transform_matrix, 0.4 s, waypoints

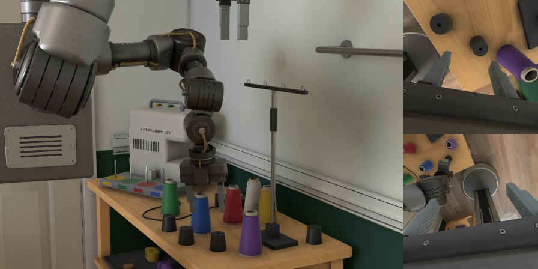R 456 26 539, 0 0 -100, 0 -100 0, 110. L 440 172 112, 11 6 -99, 89 -45 7, 63. Base. Camera 39 -1218 544, 26 95 -17, 96 -27 0
right matrix: 1.000 0.000 -0.001 0.456 0.000 -1.000 -0.001 0.026 -0.001 0.001 -1.000 0.539; gripper: 0.110
left matrix: 0.444 0.889 0.113 0.440 0.890 -0.452 0.059 0.172 0.103 0.074 -0.992 0.112; gripper: 0.063
base: 0.000 0.000 0.000

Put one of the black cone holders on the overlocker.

right matrix: 1.000 0.000 0.000 0.456 0.000 -1.000 0.000 0.027 0.000 0.000 -1.000 0.539
left matrix: 0.647 0.726 0.234 0.466 0.683 -0.688 0.247 0.167 0.340 0.000 -0.940 0.076
